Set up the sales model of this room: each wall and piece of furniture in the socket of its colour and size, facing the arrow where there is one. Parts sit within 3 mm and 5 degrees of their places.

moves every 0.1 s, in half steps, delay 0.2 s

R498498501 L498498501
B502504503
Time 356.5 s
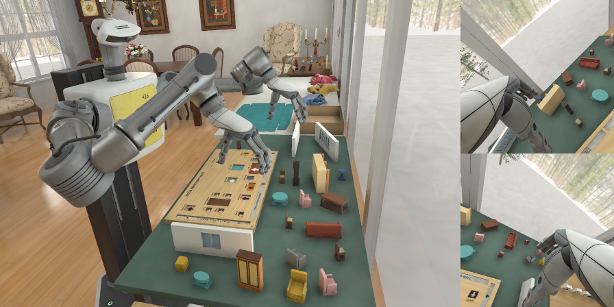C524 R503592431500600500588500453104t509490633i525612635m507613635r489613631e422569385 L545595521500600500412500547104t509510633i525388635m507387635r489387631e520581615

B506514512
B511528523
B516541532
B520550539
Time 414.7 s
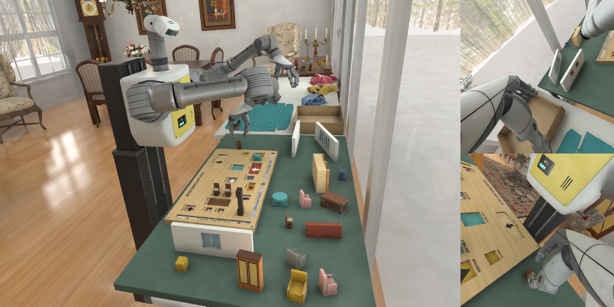C524 R502635594501600499400501490019t515526634i516576635m507547580r489543571e519563520 L567595665500600500429500570104t509510633i525388635m507387635r489387631e477583710

R497500499
hold
hold
hold
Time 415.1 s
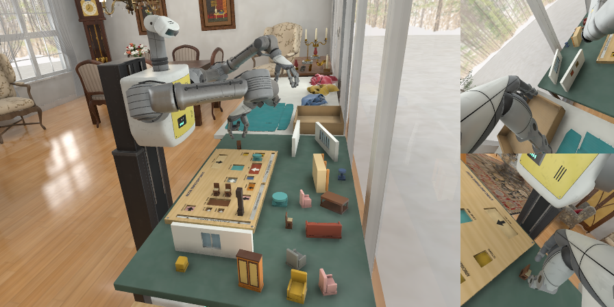C524 R501637595500600500400500495019t515526634i516576635m507547580r489543571e519563520 L567595665500600500429500570104t509510633i525388635m507387635r489387631e477583710

R497516499
R499536498
R499544498
R497540497
R497524497
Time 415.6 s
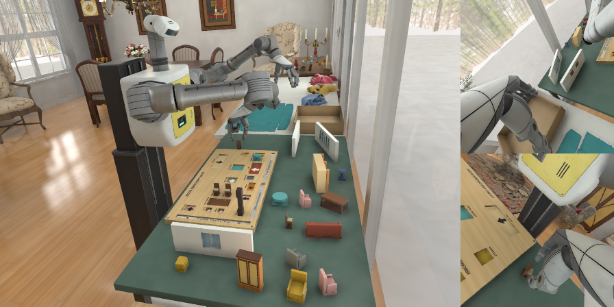C524 R502642595500600500400500495019t515526634i516576635m507547580r489543571e519567520 L567595665500600500429500570104t509510633i525388635m507387635r489387631e477583710

R497508499
R497500499
R497498499500498500500
hold
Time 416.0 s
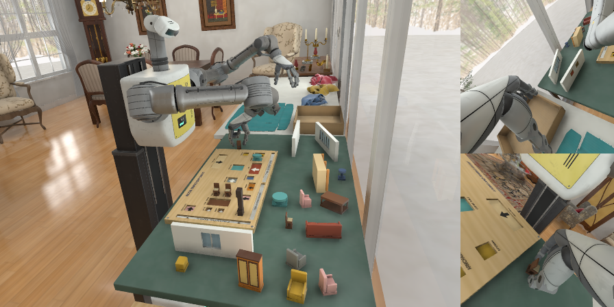C524 R501646595500600500400500495019t515526634i516576635m507547580r489543571e519570521 L567595665500600500429500570104t509510633i525388635m507387635r489387631e477583710

hold
Ri500499500
Rt501504500i500496500
hold
Ri500495500
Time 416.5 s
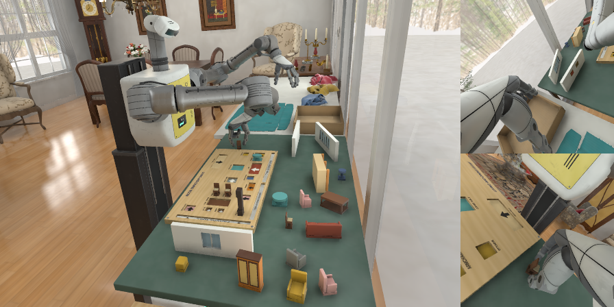C524 R502646595500600500400500494016t515528634i517574635m507547580r489543571e519570521 L567595665500600500429500570104t509510633i525388635m507387635r489387631e477583710

Rt501503501i500495500
Ri500495500
Rt500503500i500495500
Rt501505500i500495500
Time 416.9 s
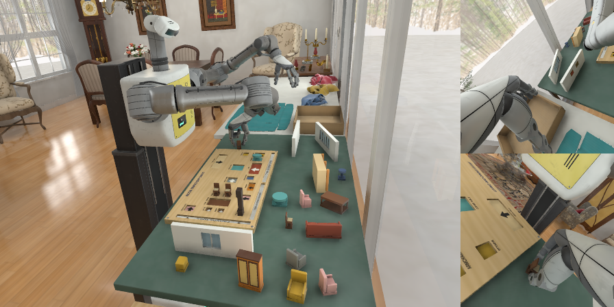C524 R502646595500600500400500494011t515531634i517569636m507547580r489543571e519570521 L567595665500600500429500570104t509510633i525388635m507387635r489387631e477583710

Rt501505500i501495500
Rt501505498i501495498
Rt501515495i502484494m500500497r500500498
Rt502525490i504475489r500500497
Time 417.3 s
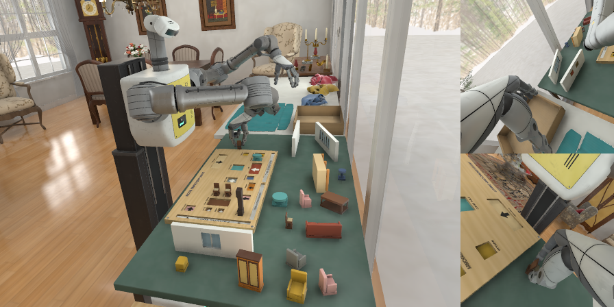C524 R502646595500600500400500494007t516533634i517565636m507547580r489543571e519569521 L567595665500600500429500570104t509510633i525388635m507387635r489387631e477583710

R497496499t503528489i505474488m500500496r500500497
R497482497t503528489m500500497r500500497
R496462489t503527490i505474489m500500497r500500497
R491444467500502500500t503527490m500500497r500500497
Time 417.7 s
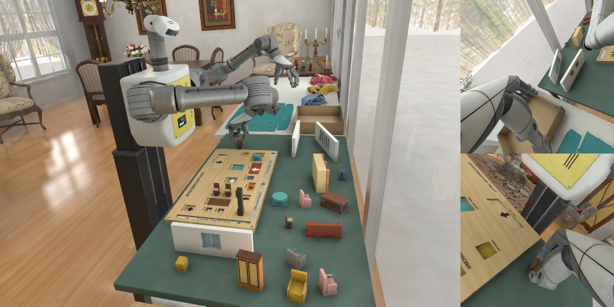C524 R501645595500600500400500494005t516535634i517564635m507548576r489544568e519569521 L567595665500600500429500570104t509510633i525388635m506387635r489387631e477583710

R485438442500504500500t503527490m500500497r500501497
R478452411500506500500t503527489m500500497r500501497e506456408
R472470387500508500500t503527489m500500497r500501497e501468386
R470480373501510502500t503527489m500500497r500501497e493478374
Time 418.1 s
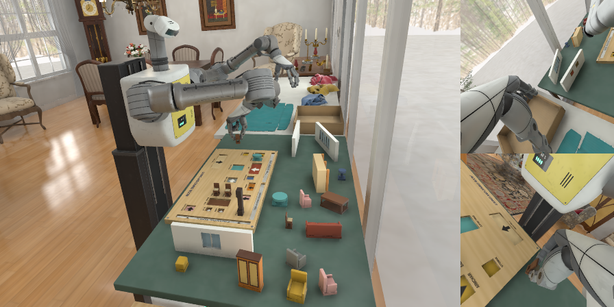C524 R499634583501600500400501496006t516535634i517564635m507548572r489544564e521559507 L567595665500600500429500570104t509510633i525388635m507387635r489387631e477583710

R469484365499510503500t502526490i505473488m500500497e482478367
R469486363499510503500t502526490m500501497r500501499
R469486363499510503500t502526490r500501499
R467486364499510503500t502526490
